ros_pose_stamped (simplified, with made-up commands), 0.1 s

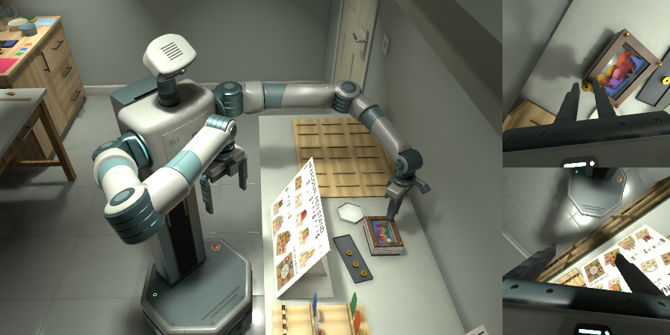R 359 -45 336, 0 0 -100, 0 100 0, 128. L 681 483 81, 0 0 -100, 1 -100 0, 29. Base. Camera 1036 -586 1227, -54 52 -67, 71 71 -3
right_pose: {position: {x: 0.3590, y: -0.0446, z: 0.3363}, orientation: {x: 0.000, y: -1.000, z: 0.001, w: 0.001}}
right_gripper: {position: 0.1280}
left_pose: {position: {x: 0.6806, y: 0.4826, z: 0.0810}, orientation: {x: -1.000, y: -0.005, z: -0.001, w: 0.001}}
left_gripper: {position: 0.0290}
base: {forward: 0.0000, left: 0.0000, turn_left: 0.000}

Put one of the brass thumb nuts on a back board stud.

right_pose: {position: {x: 0.3590, y: -0.0446, z: 0.3365}, orientation: {x: 0.000, y: -1.000, z: 0.000, w: 0.001}}
left_pose: {position: {x: 0.6811, y: 0.4825, z: 0.0824}, orientation: {x: -0.948, y: -0.318, z: 0.000, w: 0.001}}
left_gripper: {position: 0.0350}
